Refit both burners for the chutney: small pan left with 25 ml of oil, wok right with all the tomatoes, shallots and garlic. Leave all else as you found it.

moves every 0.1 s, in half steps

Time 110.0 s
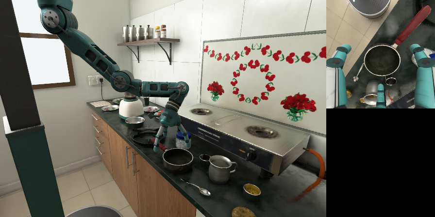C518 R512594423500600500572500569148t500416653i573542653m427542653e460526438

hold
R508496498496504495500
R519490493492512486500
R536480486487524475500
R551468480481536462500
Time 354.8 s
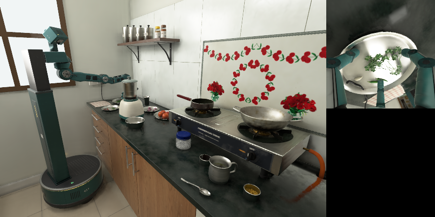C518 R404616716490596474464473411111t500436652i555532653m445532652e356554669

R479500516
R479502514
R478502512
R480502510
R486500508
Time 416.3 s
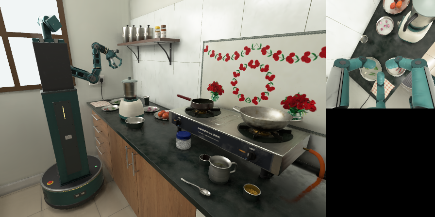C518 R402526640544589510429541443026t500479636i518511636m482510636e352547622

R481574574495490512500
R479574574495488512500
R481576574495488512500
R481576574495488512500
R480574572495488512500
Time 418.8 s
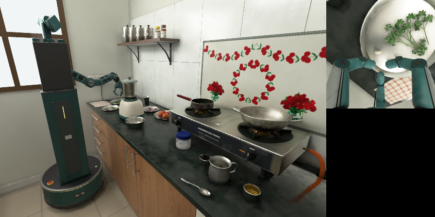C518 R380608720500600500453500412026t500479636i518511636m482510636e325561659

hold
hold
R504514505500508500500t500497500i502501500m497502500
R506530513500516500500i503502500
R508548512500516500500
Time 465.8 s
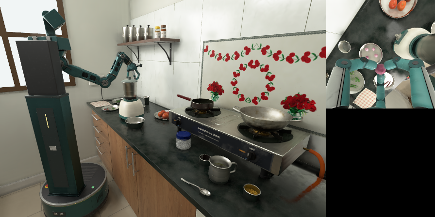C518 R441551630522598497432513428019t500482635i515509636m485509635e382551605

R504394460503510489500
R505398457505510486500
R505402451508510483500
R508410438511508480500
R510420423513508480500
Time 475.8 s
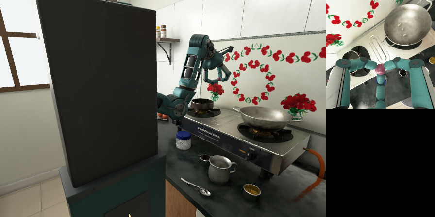C518 R575530451549583526466546418019t500482635i515509635m485509635e516550410

R575552447508516490500i495495496m504494496
R573554449508516490500i495495496m504494496
R573554449508516490500i495495496m504494497
R569550450508514490500i495494496m504494497
R564546454508514492500i495494496m504494497
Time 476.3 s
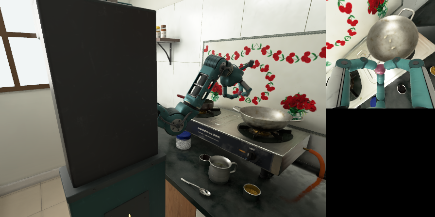C518 R596544437559577523459554427019t500482635i515509635m485509635e514560398

R554538463506512492500i495495496m504494497
R540528473505508495500i495495496m504494497
R526518481503506495500i495494496m504494497
R513512488i495494496m504494496
R507506494i495494496m504494496
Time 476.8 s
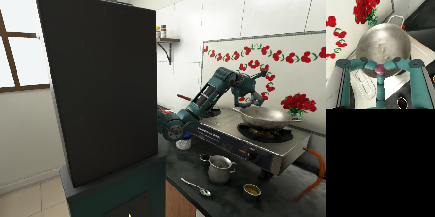C518 R606551430564573522456559432019t500482635i515509635m485509635e513563394

R504502499i495495496m504494496
Ri495494496m504494497
Ri495494496m504494497
Ri495494496m504494497
R508502500499502502500i495494496m504494497
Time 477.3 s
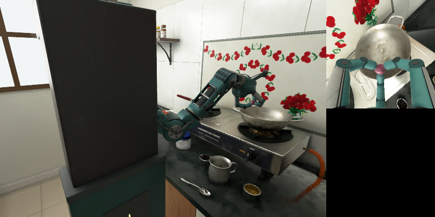C518 R606551429564573522456559432019t500482635i515509635m485509635e513563393

R526506503498502509500i495494496m504494497
R548514508496502518500i496494496m504494497
R565522509492502523500i496494496m504494497
R567534511492500523500i496494496m504494497
R559552511495500518500i496494497m504494497
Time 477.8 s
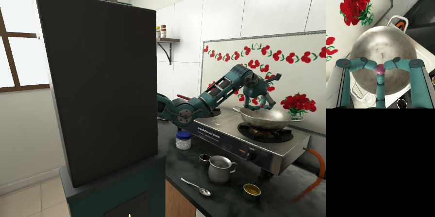C518 R619557431552584517447547430019t500482635i515509635m485509635e522546396

R548568508497502511500i496494497m504494497
R531568506i496494497m504494497
R518560505i496494496m504494497
R511548503i496494496m504494497
R509532502i496494496m504494497
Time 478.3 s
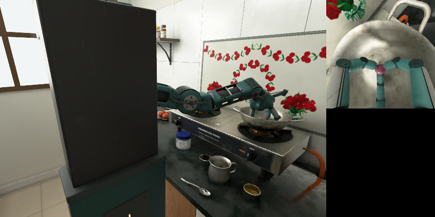C518 R627573433548587515444543430019t500482635i515509635m485509635e525537397

R504520501i496494496m504494497
R502512501500500500500i496494496m504493496
Ri496494496m504493496
Ri496494497m504493497
R500500500i496494497m504494497
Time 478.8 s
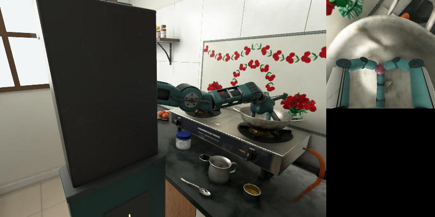C518 R628576433548586515444544430019t500482635i515509635m485509635e526535397

Ri496494497m504494497
Ri496494496m504493497
Rt500503499i497496498m503496498
Rt500501500i499499500m501499500
R498496501t500499500i501500500m499500500
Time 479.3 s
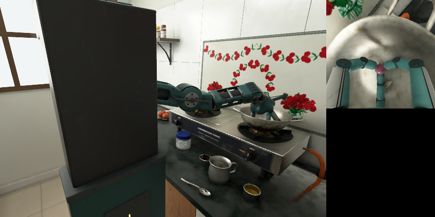C518 R628576433548587515444544430020t500481636i515509636m485509636e526535397

Rt500498500i501501500m499501500
R498490499t500498499i502501499m498501499
R493470496t500497499i502501499m498501499
R484446494t500495500i505503500m495503500
R469424494500498500500i505503501
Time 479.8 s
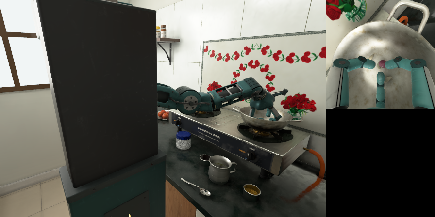C518 R626570433548586516444544430027t500477635i518510635m482511635e525538396

R456412491500496500500t500497501m496502501
R441414489501494502500
R429422490501492502500
R421432490501488502500
R414438490501488502500
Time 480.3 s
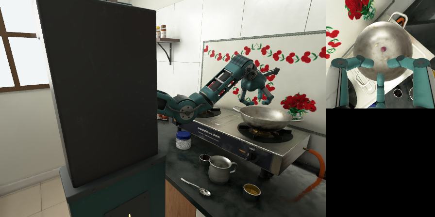C518 R610548430547586519449544426035t500474636i522513636m478513636e522546395

R412440491502488501500
R413440493502486501500
R413442493501486504500
R413440493501486504500
R413440493501486502500
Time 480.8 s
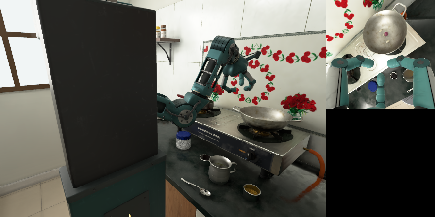C518 R586532428544586526457546422035t500474636i522513636m478513636e522548393

R412440491501486502500
R412440491503486503500
R417442491503486503500
R430452494501488502500
R449464495500492500500
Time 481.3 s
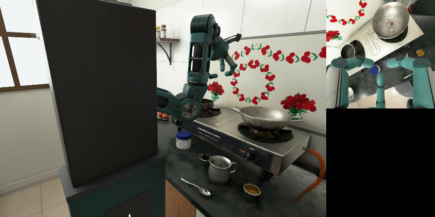C518 R564517426541585532466547418035t500474636i522513636m478513636e525542391

R473480499501494502500
hold
hold
R502500499500500500500
hold
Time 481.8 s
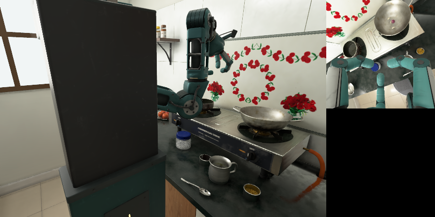C518 R561515426540586533468547418035t500474636i522513636m478513636e526540391

B503500500
B508500500
B514500500
B519500500
B524500499
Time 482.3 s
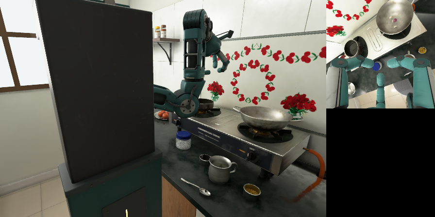C518 R558515430540585533468547418035t500474636i522513636m478513636e522540395

B529500499
B534500499
B539500499
R497500503 B543500499
B547500499
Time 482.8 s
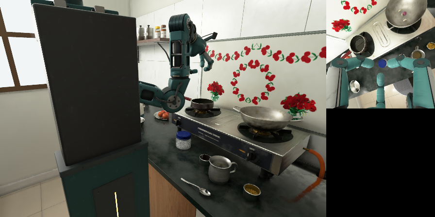C518 R546515445540585533468547418035t500474636i522513636m478513636e511540410

B551500499
B555500499
B558500499
B561500499
B564500499
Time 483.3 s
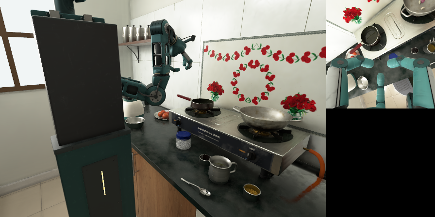C518 R528515468540585533467547418035t500474636i522513636m478513636e493540434

B567500499
B570500498
B572500498
B574500498
B574500499
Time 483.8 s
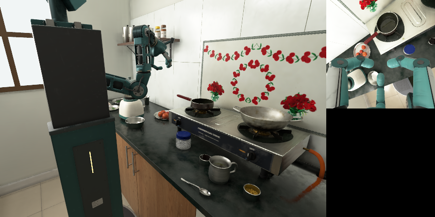C518 R506515498540585533467547418035t500474636i522513636m478513636e470540464

B575500499
B576500499
B576500498
B575500498
B575500498
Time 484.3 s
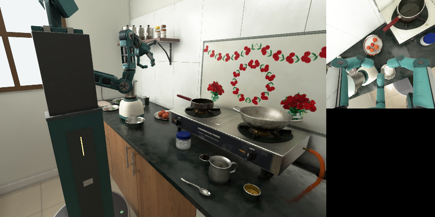C518 R482515530540585533467547418035t500474636i522513636m478513636e446540496

B574500499
B572500499
B571500499
B568500498
B567500498
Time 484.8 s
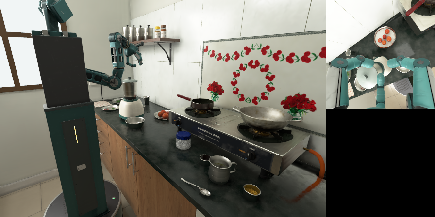C518 R459515561541585532466547418035t500474636i522513636m478513636e424540527

B564500498
B561500499
B557500499
B553500499
B549500499
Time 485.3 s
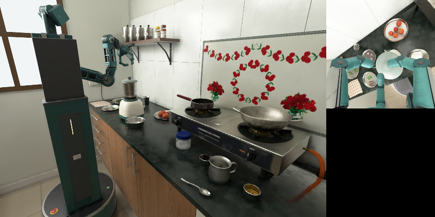C518 R441515587541585532466547419035t500474636i522513636m478513636e405540553

B545500499
B541500499
B537500499
B532500500
B527500500
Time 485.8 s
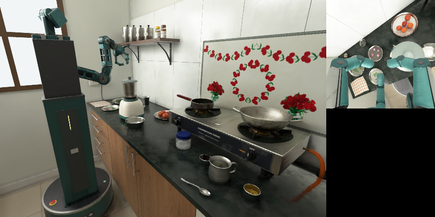C518 R428515604541585532466547419035t500474636i522513636m478513636e393540570

B522500500
B517500500
B512500500
B507500500
hold
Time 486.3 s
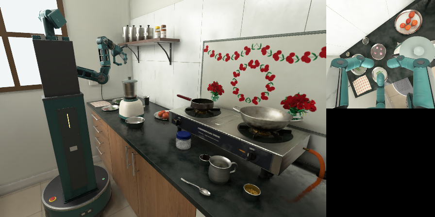C518 R424515611541585532465547419035t500474636i522513636m478513636e388540576

hold
hold
hold
hold
R502504524499500502500
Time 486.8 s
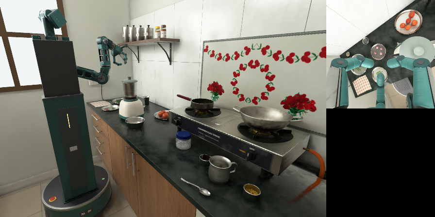C518 R424515610541585532465547419035t500474636i522513636m478513636e388540576

R509512547497500505500
R513532565496500507500
R516556572495500512500
R514576567493500512500
R511586555494500510500
